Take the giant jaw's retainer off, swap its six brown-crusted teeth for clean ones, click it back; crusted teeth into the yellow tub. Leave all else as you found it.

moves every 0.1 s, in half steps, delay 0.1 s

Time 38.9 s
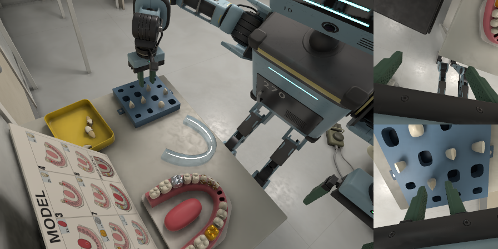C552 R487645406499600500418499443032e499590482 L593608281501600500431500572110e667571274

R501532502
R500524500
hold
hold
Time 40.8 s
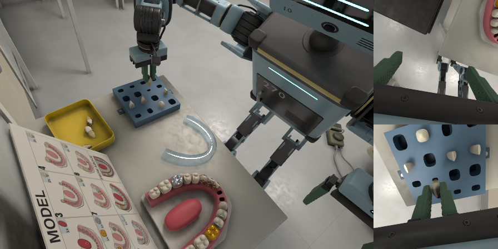C552 R489636402500600500417500445016e499587479 L593608281501600500431501572110e667571274

R554480412500510498500
R554488412500512500500
R554490410498512500500e491462407
R554492410498512500500e498462407
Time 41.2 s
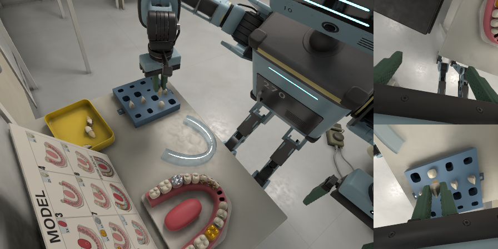C552 R500630384500600501412500452016e494578461 L593608281501600500431501572110e667571274

R554494410498514500500e502468404
R554498410498514500500e507476403
R554500410498512500500e513480402
R554500412500512500500e519482404
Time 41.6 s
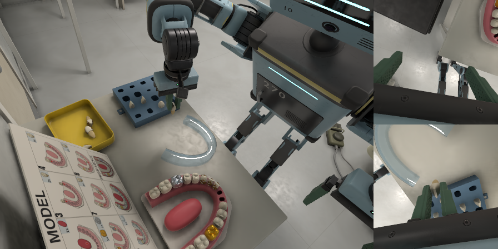C552 R513629364500600500408500461016e495571439 L593608281501600500431501572110e667570274

R556500413500514500500e525486403
R554502410498514500500e531490405
R554504410498514500500e534496409
R554504410498514500500e541500405
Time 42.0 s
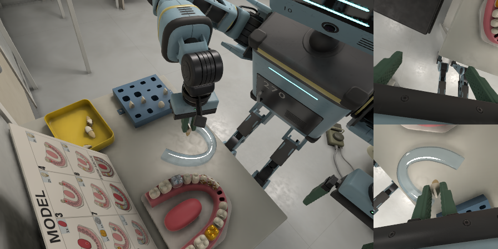C552 R524629345500600500404500471016e500568418 L593608281501600500431501572110e667571274

R554504412500512500500e546502412
R554506412500512500500e551506416
R554508412498512500500e557510415
R554510412498510500500
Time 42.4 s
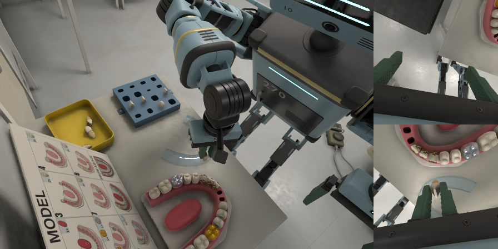C552 R537630325500600501402500481016e511568397 L593608281501600500431501572110e667570274

R550512419500508500500
R541516434500508502500
R525514455498506501500
R509508481
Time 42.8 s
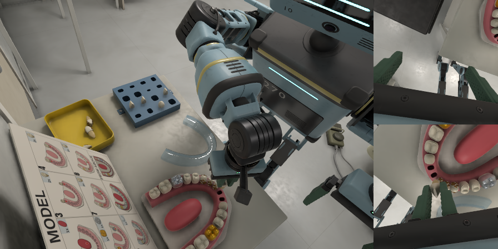C552 R548633308500600501401500488016e524573381 L593608281501600500431501572110e667570274

hold
hold
R500498500
R500512500
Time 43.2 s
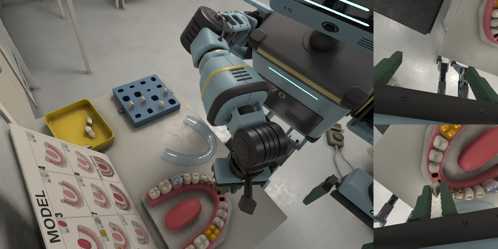C552 R549634305500600500401500489016e526574379 L593608281501600500431501572110e667570274

R502534500
R500546500
R500540500
R500530500
